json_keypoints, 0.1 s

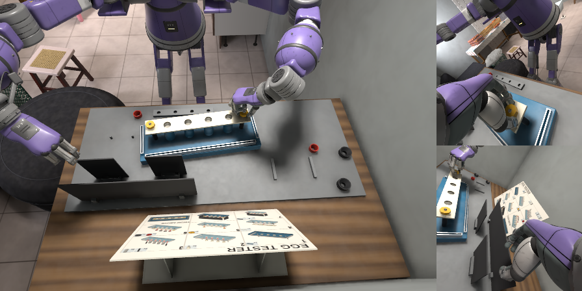R 650 -243 237, 1 1 -100, 53 85 1, 38, tips 15 20 124, 24 73 126, 6 74 125, -10 40 66. L 468 257 142, 1 0 -100, 49 87 0, 22, tips 14 -28 124, 24 -65 125, 6 -64 125, -10 -42 56. Base. Camera 965 133 797, -49 4 -87, 6 100 1
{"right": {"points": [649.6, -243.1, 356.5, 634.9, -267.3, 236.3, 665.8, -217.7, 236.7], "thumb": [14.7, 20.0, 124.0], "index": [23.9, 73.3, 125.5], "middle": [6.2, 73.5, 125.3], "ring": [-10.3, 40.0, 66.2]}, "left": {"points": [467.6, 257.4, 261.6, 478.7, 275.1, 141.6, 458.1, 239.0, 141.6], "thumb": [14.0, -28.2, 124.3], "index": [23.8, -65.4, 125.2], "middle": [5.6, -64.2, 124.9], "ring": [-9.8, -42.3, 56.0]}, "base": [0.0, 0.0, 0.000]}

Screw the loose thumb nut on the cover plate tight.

{"right": {"points": [648.8, -243.4, 353.6, 633.6, -267.8, 233.5, 664.7, -218.1, 233.8], "thumb": [14.1, 19.7, 124.7], "index": [24.1, 73.8, 125.5], "middle": [6.3, 74.1, 125.2], "ring": [-10.3, 40.0, 66.3]}, "left": {"points": [467.2, 256.6, 261.6, 477.3, 265.5, 141.6, 456.5, 247.7, 141.6], "thumb": [14.0, -32.2, 123.3], "index": [23.8, -63.3, 125.2], "middle": [5.6, -63.2, 124.9], "ring": [-9.8, -43.3, 56.0]}}
